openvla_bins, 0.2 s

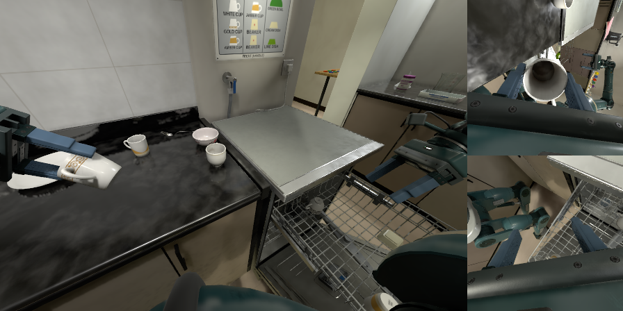R 357 72 369, -63 66 40, 22 -34 92, 81. L -274 15 280, 75 33 57, 62 -65 -44, 61. Base. Head -14 37. Camera 1226, 0 -80 -60

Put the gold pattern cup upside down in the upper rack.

92 114 120 135 105 143 189 146 123 131 125 133 108 128 128 128 128 128 128
